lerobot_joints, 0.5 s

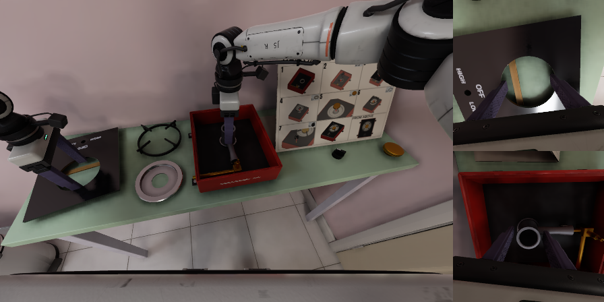R joints 105 1 -118 63 -63 74 -38, 538 -6 66, 0 0 -100, -100 -3 0, 66. L joints 109 79 -120 101 91 -77 -47, 407 457 21, 0 -1 -100, -92 -38 0, 98. Torso joints 304. Base. Head 0 52. Camera 145 0 466, 61 0 -79, 0 -100 0
{"right_j1.pos": 105.1, "right_j2.pos": 1.2, "right_j3.pos": -118.3, "right_j4.pos": 62.5, "right_j5.pos": -62.6, "right_j6.pos": 73.7, "right_j7.pos": -38.3, "right_grip.pos": 51, "left_j1.pos": 108.5, "left_j2.pos": 79.0, "left_j3.pos": -120.1, "left_j4.pos": 100.7, "left_j5.pos": 91.5, "left_j6.pos": -77.5, "left_j7.pos": -46.9, "left_grip.pos": 76, "t1.pos": 304.1, "forward.pos": 0.0, "left.pos": 0.0, "turn_left.pos": 0.0, "pan.pos": -0.1, "tilt.pos": 52.1}

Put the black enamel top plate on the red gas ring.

{"right_j1.pos": 107.0, "right_j2.pos": 1.9, "right_j3.pos": -117.2, "right_j4.pos": 63.1, "right_j5.pos": -61.9, "right_j6.pos": 75.4, "right_j7.pos": -38.3, "right_grip.pos": 51, "left_j1.pos": 110.0, "left_j2.pos": 79.5, "left_j3.pos": -118.6, "left_j4.pos": 102.1, "left_j5.pos": 91.8, "left_j6.pos": -80.3, "left_j7.pos": -45.4, "left_grip.pos": 86, "t1.pos": 304.1, "forward.pos": 0.0, "left.pos": 0.0, "turn_left.pos": 0.0, "pan.pos": -0.1, "tilt.pos": 52.1}
